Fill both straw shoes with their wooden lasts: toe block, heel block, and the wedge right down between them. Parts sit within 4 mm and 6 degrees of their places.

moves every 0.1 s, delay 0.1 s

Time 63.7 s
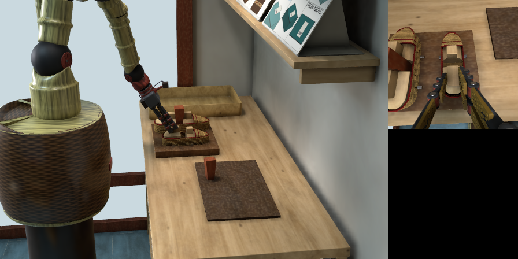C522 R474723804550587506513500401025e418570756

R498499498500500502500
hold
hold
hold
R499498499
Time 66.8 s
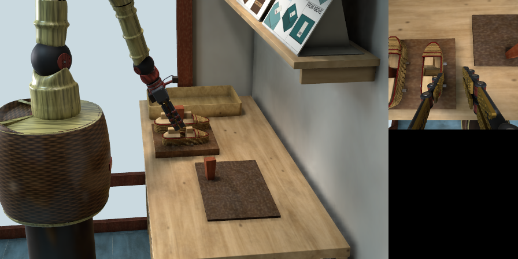C522 R484712782544589508517500401043e423557738

R524499452499498501518
R524499451499498501500
R524499451500498502514
R524500451500497502500
R524500452499497501500
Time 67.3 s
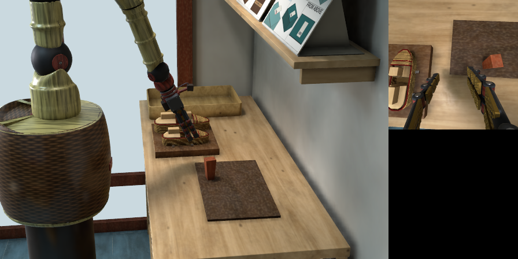C522 R496712760541591510521501402063e428556725

R523502452499498501500
R523503454499498501500
R521506458
R517507465499499500500
R511508476
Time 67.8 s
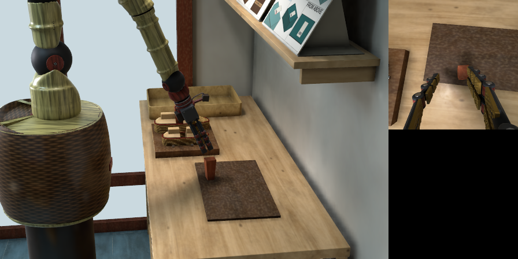C522 R509716736538592511526501403063e435560709

R505508486
R501505494
hold
R499498499
hold
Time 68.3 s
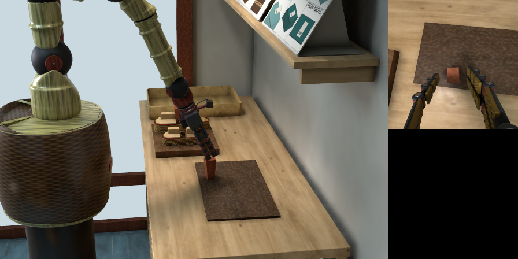C522 R511718732538592510526500403063e436563708

R499500498500500500488
R500506498
R501512499500499500500
R501516500
R501517499
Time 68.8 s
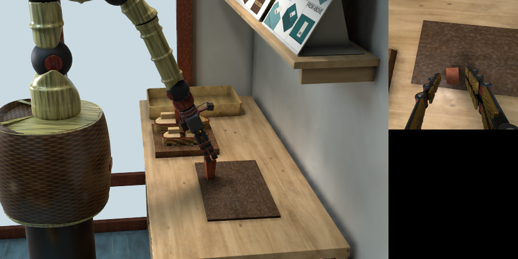C522 R512723732538592511527500404051e437567708

R500515499
R500511499
hold
R499500499
hold
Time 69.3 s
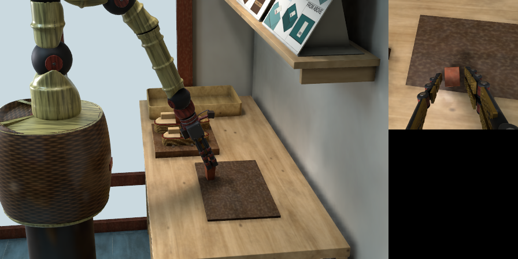C522 R512728732538592511527500404051e437573708

R499499499500500500468
hold
hold
hold
hold
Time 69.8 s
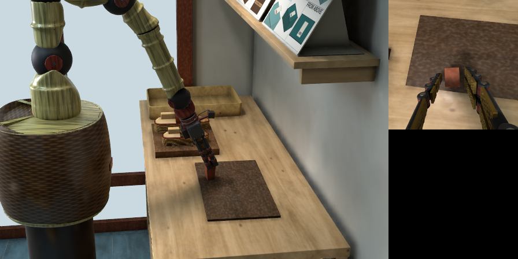C522 R512729732538592510527500404051e438573708

hold
hold
hold
hold
hold
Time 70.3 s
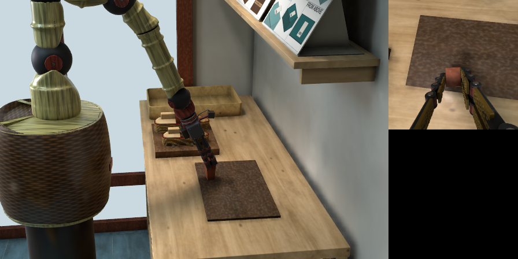C522 R512729732538592510527500404031e438573708

hold
hold
hold
hold
R499490499
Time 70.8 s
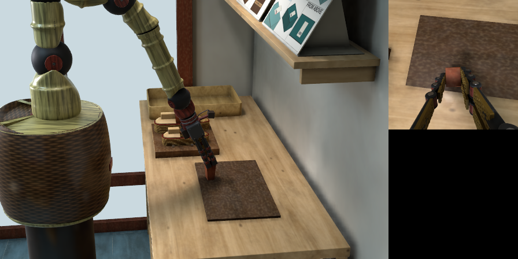C522 R512729732538592510527500404031e438573708

R498482500
R496473508
R491471517
R487471530500501500500
R484475540500502500500
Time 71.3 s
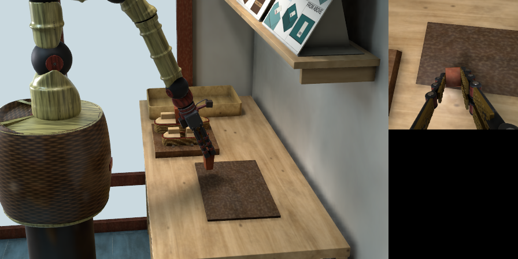C522 R510718737539592510526500404031e436564710

R482479546500503501500
R481481547501503501500
R481484547501503501500
R481485547501503500500
R480486547500503500500
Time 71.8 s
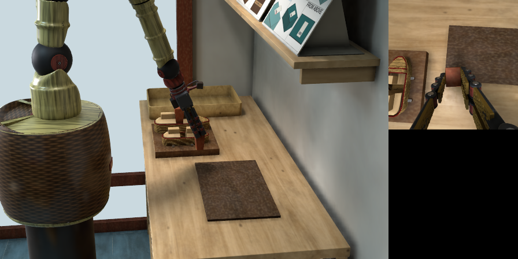C522 R500708763539592508520500402031e435550728

R480486547500503500500
R481486548501503501500
R481487548501503501500
R481489547
R481490546500502500500
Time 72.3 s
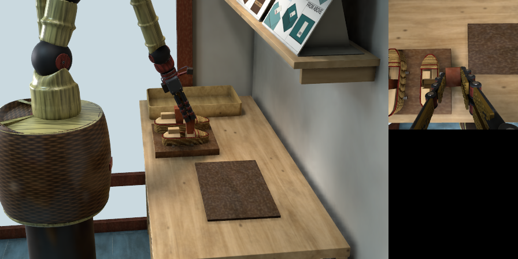C522 R491702789539592506515500401031e431545746

R483492541501502500500
R485496535
R490501523
R494504513
R497503505
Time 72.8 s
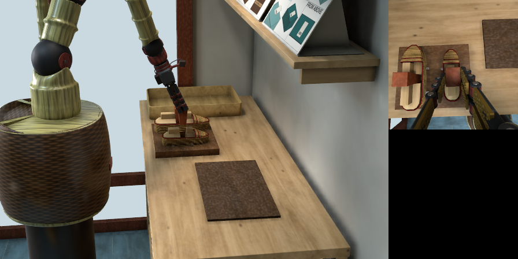C522 R485701804539592505513500401031e427546754

hold
R499498499500500500500
hold
hold
R499505499500501499500
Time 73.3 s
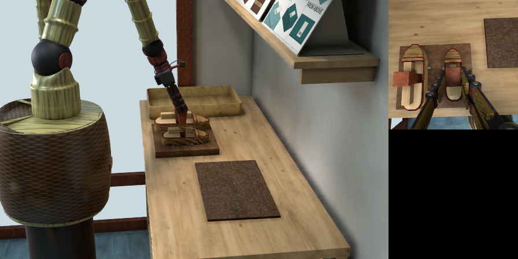C522 R484702805539592505513500401031e428547756

R499511499
R498516498500501499500
R499517499
R499521498
R499522499
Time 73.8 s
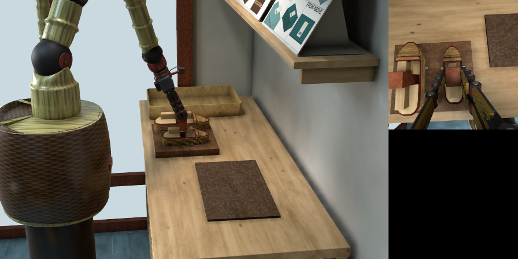C522 R485710805540592504512500401031e429553758

R499522499
R499518499
R499514499
R499509498
hold
